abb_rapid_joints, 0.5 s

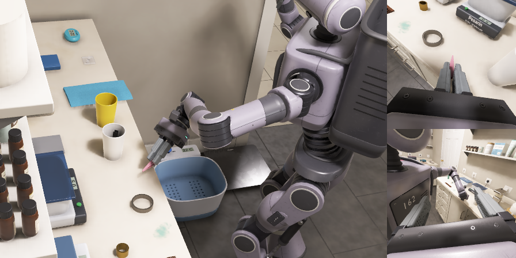R joints 49 33 -6 122 -53 76 -39, 303 -112 391, -19 98 -7, 92 20 33, 94. L joints 90 65 -116 120 -141 109 137, 382 468 56, 16 80 -57, 98 -20 0, 11. Torso joints 377. Camera -231 1797 1374, 27 -73 -63, -89 -44 12
T_ROB_R: MoveAbsJ [49.4,33.3,-6.1,122.0,-53.4,75.6,-38.6], vmax, fine, tool0;
T_ROB_R: g_MoveTo 94.0;
T_ROB_L: MoveAbsJ [90.4,65.2,-116.2,120.3,-140.5,109.5,137.1], vmax, fine, tool0;
T_ROB_L: g_MoveTo 11.1;
Set_torso [376.7];

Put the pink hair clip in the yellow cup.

T_ROB_R: MoveAbsJ [49.0,33.3,-6.1,122.2,-53.4,75.6,-38.7], vmax, fine, tool0;
T_ROB_L: MoveAbsJ [102.5,62.0,-106.1,113.2,-122.1,105.2,115.7], vmax, fine, tool0;
T_ROB_L: g_MoveTo 7.2;
Set_torso [378.4];
